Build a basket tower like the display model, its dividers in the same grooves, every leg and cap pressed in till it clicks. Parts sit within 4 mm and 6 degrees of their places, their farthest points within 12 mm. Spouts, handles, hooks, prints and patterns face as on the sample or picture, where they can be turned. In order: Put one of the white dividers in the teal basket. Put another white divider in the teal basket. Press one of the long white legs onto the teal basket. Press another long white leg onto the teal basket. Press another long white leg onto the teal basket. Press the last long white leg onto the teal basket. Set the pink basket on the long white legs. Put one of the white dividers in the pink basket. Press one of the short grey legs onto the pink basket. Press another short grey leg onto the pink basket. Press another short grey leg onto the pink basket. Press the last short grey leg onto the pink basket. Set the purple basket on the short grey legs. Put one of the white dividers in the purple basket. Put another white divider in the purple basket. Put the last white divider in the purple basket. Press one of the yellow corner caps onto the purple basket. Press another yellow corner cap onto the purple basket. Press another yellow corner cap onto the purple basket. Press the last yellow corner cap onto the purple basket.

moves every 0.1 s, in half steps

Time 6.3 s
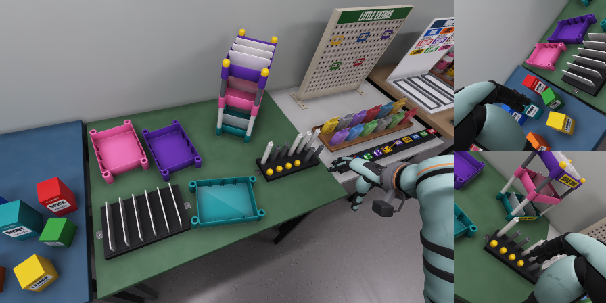C552 R577606308500600500479500598081t513490603i518589604m503590605e607607235 L416598239500600500521500402081t513510603i518411604m503411605e436571147

R503498500 L503496500
R497498502500496500500
R479500513502480499500e517494520
R453504524502454496500e539484546
R436510534501432494500e559468573
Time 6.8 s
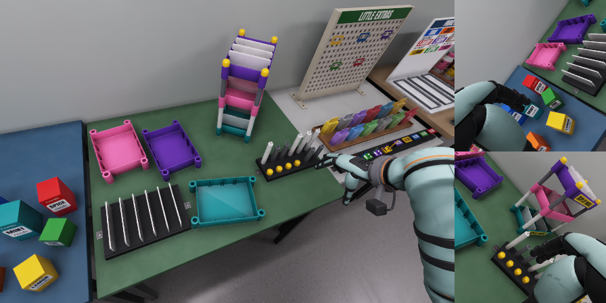C552 R569607312503600501457500590081t513490603i518589604m503590605e611606240 L416598239501600500521500402081t513510603i518411604m503411605e436571147

R438516540498418494500e576446593
R460520547495418496500e587422602
R499514556492430499500e592402601
R538500569492450503500e588388587
R568480579496472508500e578386569
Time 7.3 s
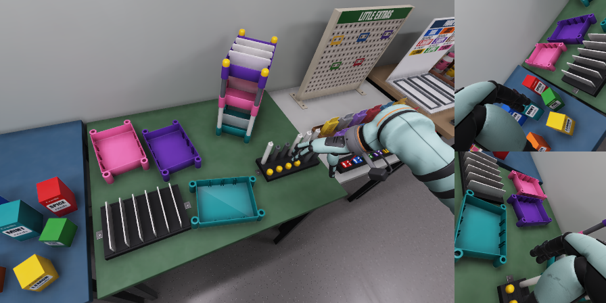C552 R567610328506600498413506548081t513490603i518589604m503590605e633583266 L416598239501600500521500402081t513510603i518411604m503411605e436571147

R580462583500490510500e564396547
R572458568503500510500e546420529
R549466543505502506500e528450514
R522484516e512478503
R506494501
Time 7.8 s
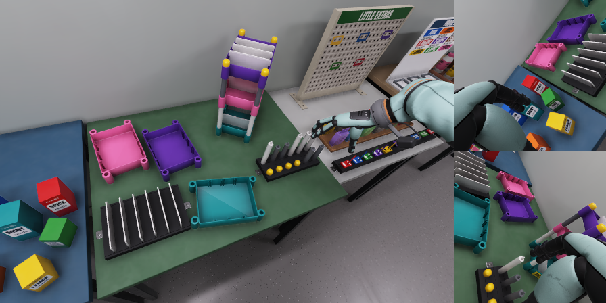C552 R579604341500600500412500547081t513490603i518589604m503590605e643565273 L417598239500600500521500402081t513510603i518411604m503411605e436571147

hold
L500498497
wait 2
R502496499
R503494498
hold
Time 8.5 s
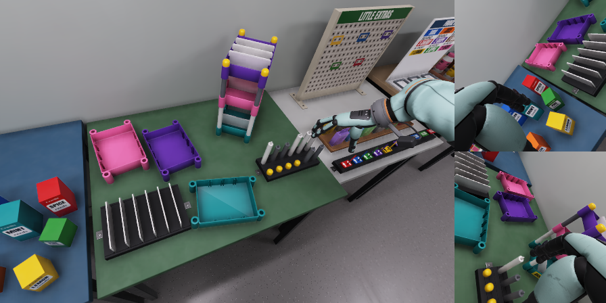C552 R579603341500600500412500547081t513490603i518589604m503590605e643565273 L416598239501600500521500402081t513510603i518411604m503411605e436571147

hold
hold
B508498501
B523494502
B536491503
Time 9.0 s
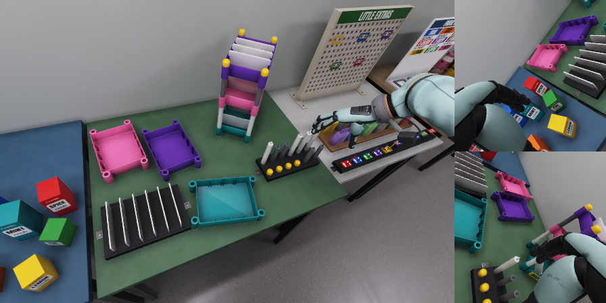C552 R579602345500600501412500547081t513490603i518589604m503590605e643565278 L416597242501600501521501402081t513510603i518411604m503411605e437571151

B543489504
B542490504
B533492503
B517496502
hold
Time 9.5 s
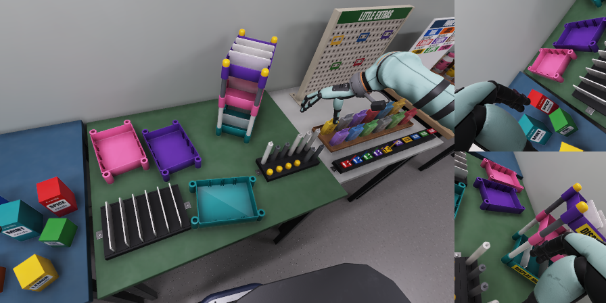C552 R578605368500600499411501546081t513490603i518589604m503590605e644565298 L417598264500600499522499402081t513510603i518411604m503411605e438571169

hold
hold
hold
hold
hold
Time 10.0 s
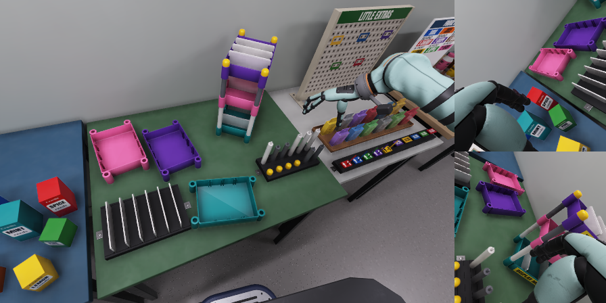C552 R578603364500600500411500546081t513490603i518589604m503590605e643565298 L416598260501600500522500402081t513510603i518411604m503411605e438571169

hold
hold
hold
hold
R500504500 L500504500e490488497
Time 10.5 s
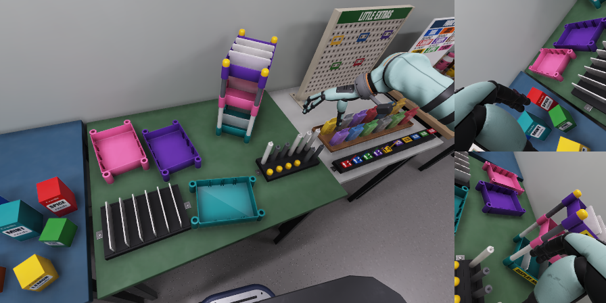C552 R578603364500600500411500546081t513490603i518589604m503590605e643565298 L417598260500600500522500402081t513510603i518411604m503411605e438571168

R500520503e501514504 L501518504e480476490
R500536503e506526505 L501532504e481480487
R501546502e506536505 L501542502e483490490
R503550498e505542504 L500550497500500500500e487498492
R503542498500500500500e505540504 L502544496e490506497
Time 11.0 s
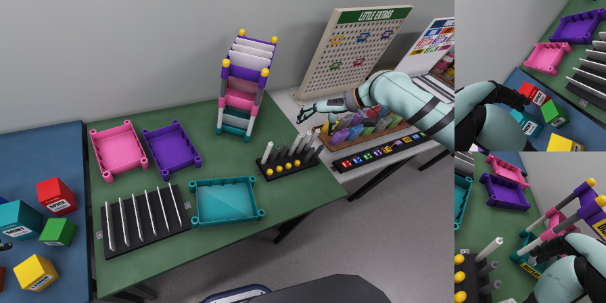C552 R578616364500600500411500546081t513490603i518589604m503590605e644573299 L416610261501600500522499402081t513510603i518411604m503411605e433567166

R502534496e506534505 L502534496e493512498
R500534497e506534505 L502532499e494514499
R502534499e506534505 L502534499e496514501
R502532499e508532507 L502532499e496512501
R502530499e509532508 L502530499e496510501
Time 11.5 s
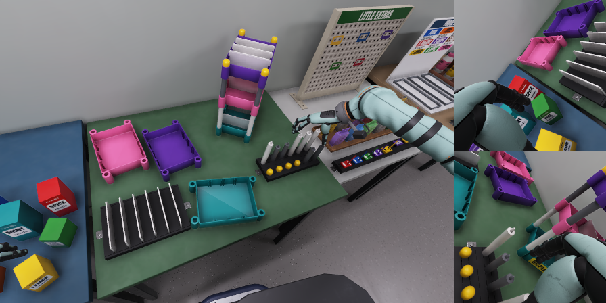C552 R578626364501600500411501546081t513490603i518589604m503590605e646583300 L416620261501600500522500402081t513510603i518411604m503411605e432571166

R502520499e511526509 L502522496e497506500
Le497494500
R502496496
R502494496
hold
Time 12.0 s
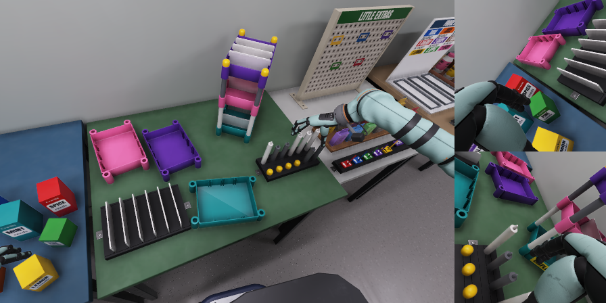C552 R578628364500600500411500546081t513490603i518589604m503590605e648585301 L417622260500600500522500402081t513510603i518411604m503411605e431570165

hold
R500490500t500502501i500498501m500498500 Lt500498501i500502501m500502500
R501480502t500507501i500493501m500492500 L505498504500502500500t500493501i500507501m500508500
R500478500t500511501i500489501m500488500 L520504517500510500500t500489501i500511501m500512500
R500482500501500502500t500512500i500488500m500488500 L539510533500520500500t500488500i500512500m500512500
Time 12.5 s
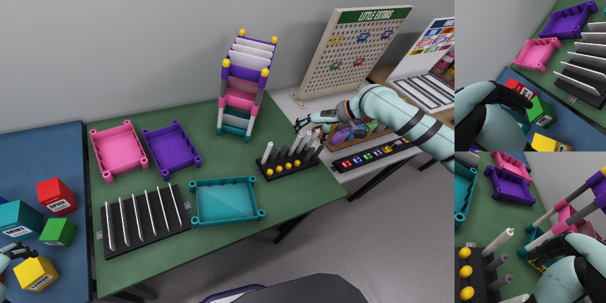C552 R578624365500600500411500546070t513498605i518580606m503581605e648584302 L419623263501600500517500401070t513502605i518420606m503419605e430571167

R502490499t500512500i500489500m500488500 L553514545500528500500t500488500i500511500m500512500
Rt500512500i500489500m500488500 L561514557500534500500t500488500i500511500m500512500
Rt500513500i500488500m500488500 L563512558502538499500t500487500i500512500m500512500
Rt500512500i500489500m500489500 L560512555502538499500t500487500i500511500m500512500
Rt500504500i500499500m500499500 L561510552502538499500t500489500i500512500m500512500
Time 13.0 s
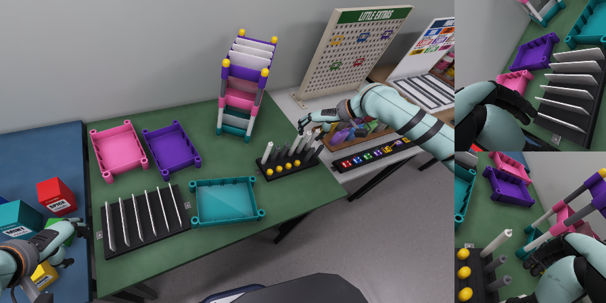C552 R578624365500600500411500546038t513514605i518565605m504565605e648584302 L434627277500600500487500401038t513486605i518435605m503435605e421570183

Rt500499500i500498500m500499500 L559508551502538499500t500492500i500505500m500505500
Rt500502500i500497500m500497500 L555508549500538500500t500497500i500505500m500505500
Rm500497499 L555510549500538500500t500501500i500502500m500501500e487534574
Rt500501500i500498500m500498500 L554510550502538499500t500497499i500505499m500503499e496552572
Rt500502500i500498500m500499500 L555510551502538499500t500498500i500501500m500501500e502558573
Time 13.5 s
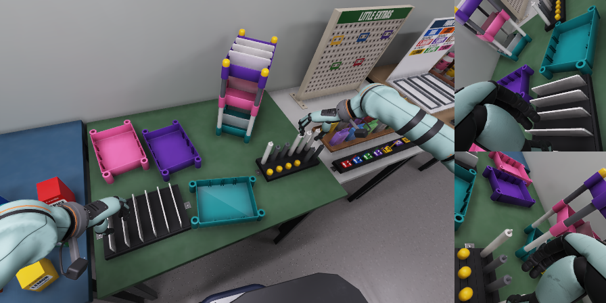C552 R578624365500600500411500546032t513517605i518561605m504562605e648584302 L448631292500600500453499412024t513480604i518444605m504443605e416576203

Rt500506499i500496499m500498500 L555512549502538499500t500497499i500502499
Rt500501500i500499500m500499500 L555514549502538499500t500494499i500504499m500502500
Ri500501500 L557514550502538499500t500500501i500499500m500499500
Rt500498500 L558518552500538500500t500501501m500499500
L558524552500538500500m500499500
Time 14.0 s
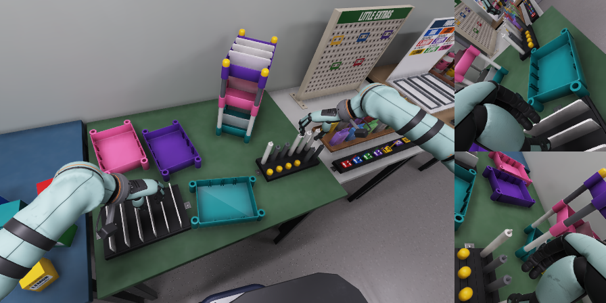C552 R578624365500600500411500546030t513518604i518560605m504561605e648584302 L465637308500600500422500438021t513477605i518444605m504443605e419590225

L557530550502536499500
L549540543502534499500
L539548533500530500500
L524544519501520502500
L511536505503510500500
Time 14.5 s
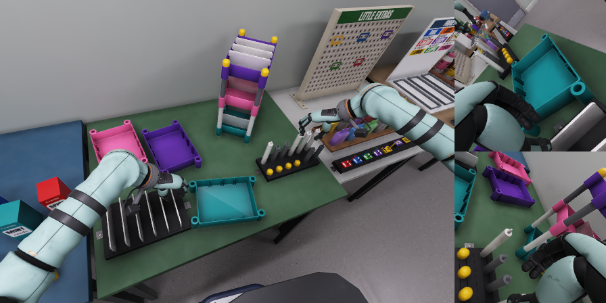C552 R578624365500600500411500546030t513518604i518560605m504561605e648584302 L475649318500600500408500461021t513477605i518444605m504443605e429600243

L502520499
hold
L499498498500500500500
hold
hold
hold
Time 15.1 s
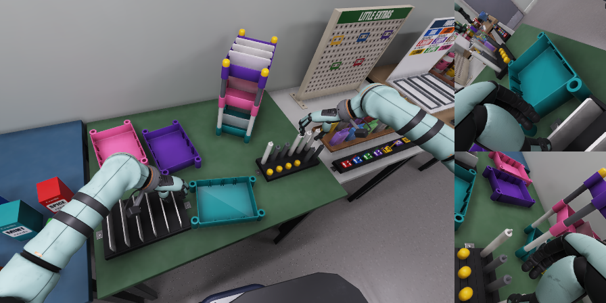C552 R578624365500600500411500546030t513518604i518560605m504561605e648584302 L475651318500600500408500461021t513477605i518444605m504443605e430601243

hold
L499494496
hold
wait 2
L500502500
L500508500
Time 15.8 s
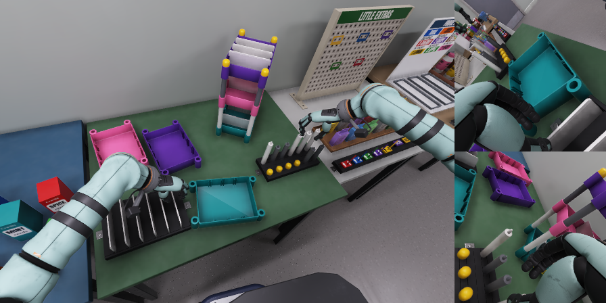C552 R578624365500600500411500546030t513518604i518560605m504561605e648584302 L475650318500600500408500461021t513477605i518444605m504443605e430601243

L502518499
L502524499
L499524498
L500522497
L500518497
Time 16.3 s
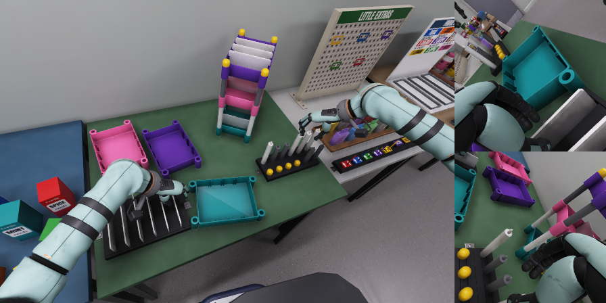C552 R578624365500600500411500546030t513518604i518560605m504561605e648584302 L475657318500600500408500462021t513477605i518444605m504443605e432604242

L499510498
hold
L502498499
hold
hold
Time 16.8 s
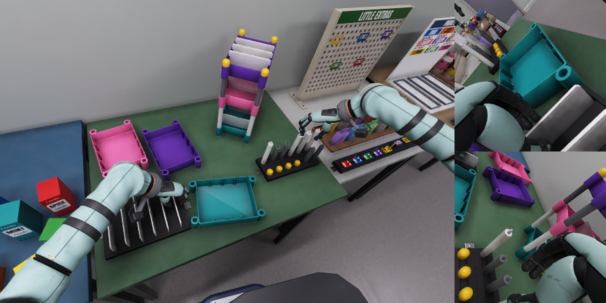C552 R578624365500600500411500546030t513518604i518560605m504561605e648584302 L475659318500600500408500461021t513477605i518444605m504443605e433605242

Lt500495500i500503500m500503500
Lt501489498i501506499m500506498
Lt501488497
Lt502488496i501506498m500506497
Lt502489496i500506498m500506498
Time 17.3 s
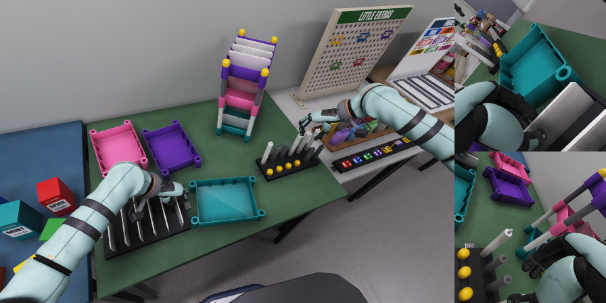C552 R578624365500600500411500546030t513518604i518560605m504561605e648584302 L475659318500600500408500461004t514466602i519450604m504449603e433605242

Lt502489495i499506498m500505497
L500498497t502489495i499506498m500505497
Lt501489495m500505497
hold
Lt501490495m501505498
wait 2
L502470499
L507442500500502500500
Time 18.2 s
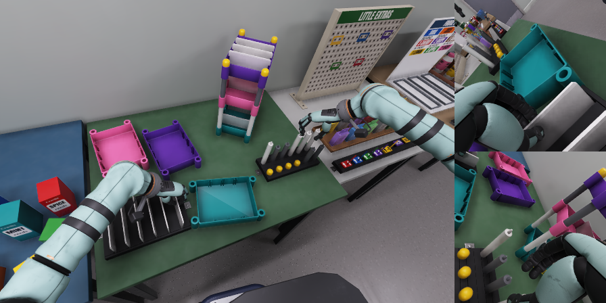C552 R578624365500600500411500546030t513518604i518560605m504561605e648584302 L475657318500600500408500462000t514463601i518451604m504451602e432604242

L531430502502506499500
L559430506502510496500e506488532
L581442510501512494500e522498543
L595458512501514494500
L602472514501514494500
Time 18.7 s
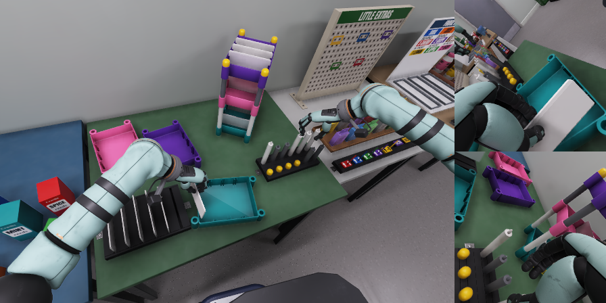C552 R578624365500600500411500546030t513518604i518560605m504561605e648584302 L493641321503600501405504471000t515463601i518451604m504452602e435601252

L604484513502514493500
L604494513502514493500
L600502511501514494500
L586512509501510494500
L568524508502508496500
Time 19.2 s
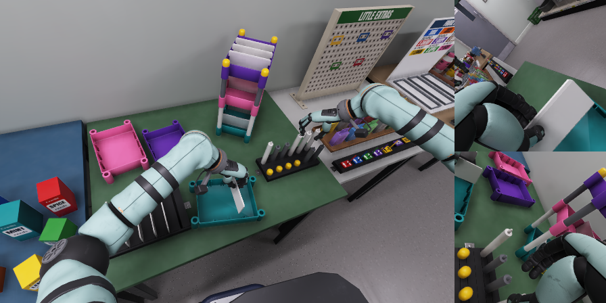C552 R578624365500600500411500546030t513518604i518560605m504561605e648584302 L520641325509600501402509483000t515463601i518451604m504452602e450605265

L538530502
L512530499500502497500
L500518497
hold
hold
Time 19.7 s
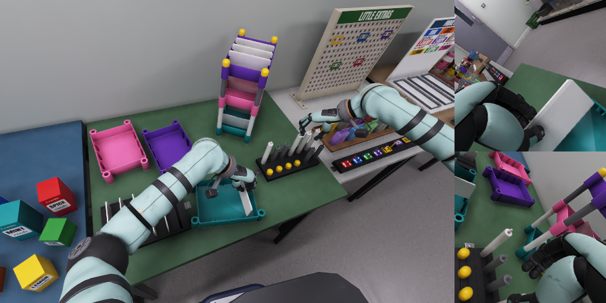C552 R578624365500600500411500546030t513518604i518560605m504561605e648584302 L526647326510599501402510485000t515463601i518451604m504452602e455608266

hold
L494498499501506494500
L490500500499514488500
L490500500498514487500
L490498500499512488500
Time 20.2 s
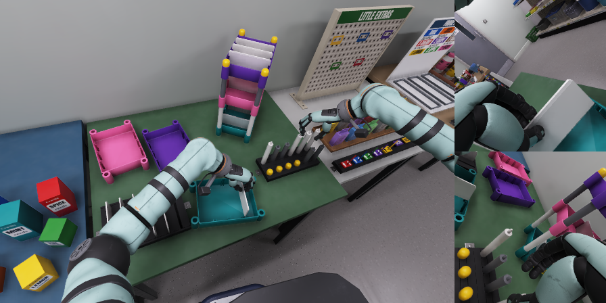C552 R578624365500600500411500546030t513518604i518560605m504561605e648584302 L524648326518598499402518494000t515463601i518451604m504452602e455608266

hold
L498498497499502498500
hold
hold
L499502498
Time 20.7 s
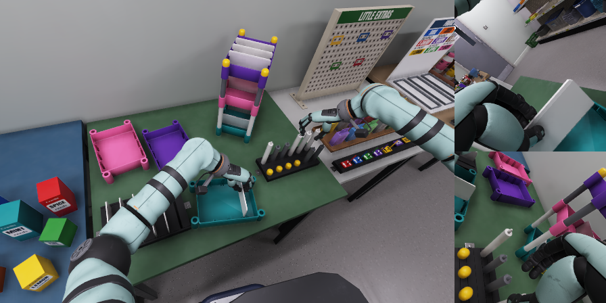C552 R578624365500600500411500546030t513518604i518560605m504561605e648584302 L524648326520598498402520496000t515463601i518451604m504452602e456608266

L499508498502500499500
L499512498
L499516498
L499522498
L500524497
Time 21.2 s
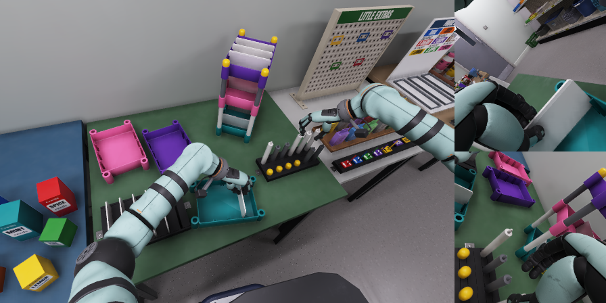C552 R578624365500600500411500546030t513518604i518560605m504561605e648584302 L524654327520598499402520496000t515463601i518451604m504452602e457610265

L500524497
L499524498
L499518498
L500510497
L499504498
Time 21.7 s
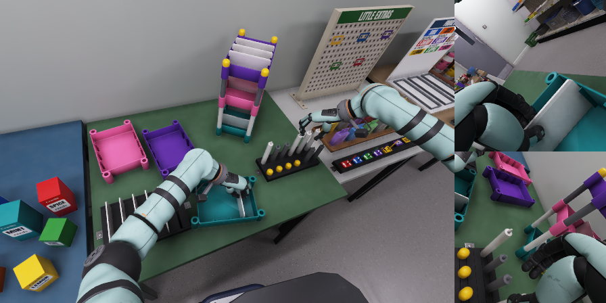C552 R578624365500600500411500546030t513518604i518560605m504561605e648584302 L524659326520598499402520496000t515463601i518451604m504452602e460612264

hold
L498498497
hold
Lt500493497i500504499m500503499
L499496498t500498499i500502500m500501500
L499494498t500501500i500499500m500499500
Lt500501500i500499500m500499500
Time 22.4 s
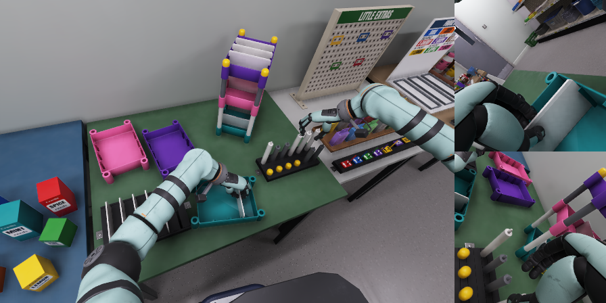C552 R578624365500600500411500546030t513518604i518560605m504561605e648584302 L524659326520598499402520496001t515464601i519450604m504451602e460612264

Lt500502500i500498500m500498500
Lt500502500i500498500m500497500
L500496497t500503500i500497500
Lt499506501m500497501
L499492498t499508502i499498501m500497502
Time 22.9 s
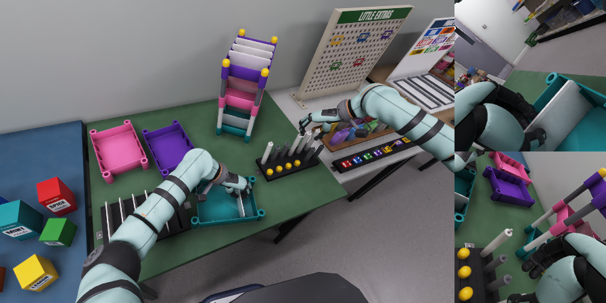C552 R578624365500600500411500546030t513518604i518560605m504561605e648584302 L524659326520598499402520496008t515468601i519447604m504448602e460612264

L499472498t498508503i499498501m499497502
L492452496t499507502i499498501m499497502
L469446491500494503500i500498500
L439450485499490506500t499503501
L416458480500486507500i500499500m500499500
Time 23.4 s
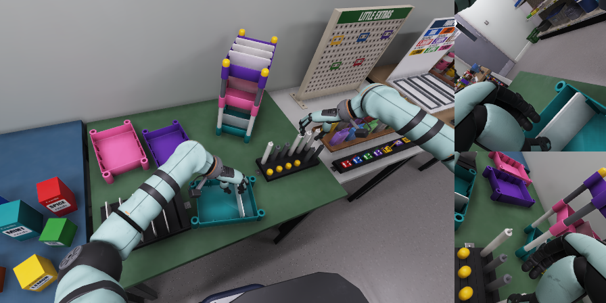C552 R578624365500600500411500546030t513518604i518560605m504561605e648584302 L517648325518598499402518492020t513477604i518444605m503444605e451608262

L402468478500484510500e434480457
L395476478500482510500
L396484480500482510500
L397492478498482511500
L396500477497482510500
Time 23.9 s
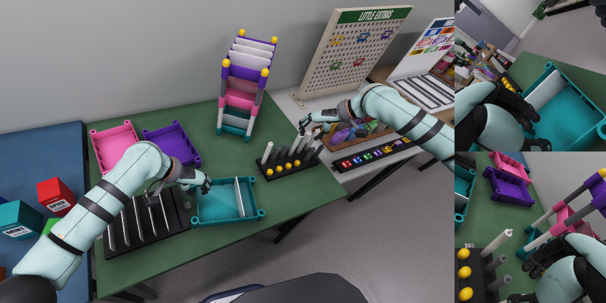C552 R578624365500600500411500546030t513518604i518560605m504561605e648584302 L489643319508600502404508475022t512478605i518443605m503443605e433602248

L397512478497482510500
L406528480497484510500
L432548485499488508500
L461560491499490506500
L485554496
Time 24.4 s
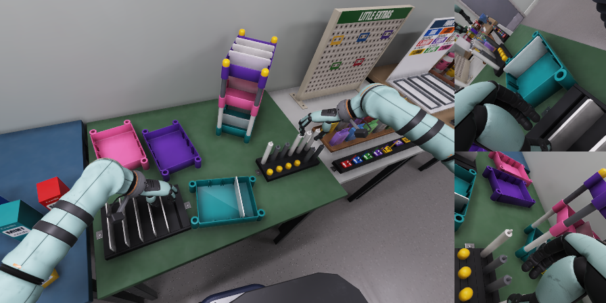C552 R578624365500600500411500546030t513518604i518560605m504561605e648584302 L467653314501600500408501462022t512478605i518443605m503443605e428601238

L499540498500500503500
L502520499
hold
hold
hold
Lt500493499i501503500m500503500
